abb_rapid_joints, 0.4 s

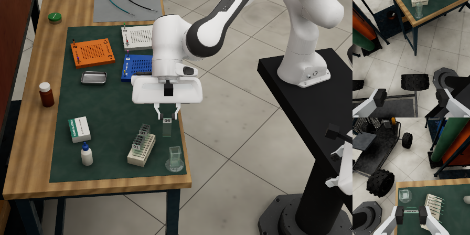R joints 20 34 10 85 47 39 98, 734 52 174, 17 69 -71, 97 -23 1, 24. L joints -79 -84 45 164 82 100 78, 403 385 227, 51 -33 -79, -61 -79 -7, 80. Camera 996 963 1080, -22 -69 -69, -96 27 3
T_ROB_R: MoveAbsJ [20.0,34.2,9.6,85.3,47.0,39.0,97.9], vmax, fine, tool0;
T_ROB_R: g_MoveTo 24.0;
T_ROB_L: MoveAbsJ [-79.3,-83.7,45.0,164.0,82.4,100.3,77.8], vmax, fine, tool0;
T_ROB_L: g_MoveTo 80.0;

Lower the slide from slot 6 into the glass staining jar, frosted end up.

T_ROB_R: MoveAbsJ [19.2,34.4,11.4,86.6,47.4,41.2,92.9], vmax, fine, tool0;
T_ROB_R: g_MoveTo 16.2;
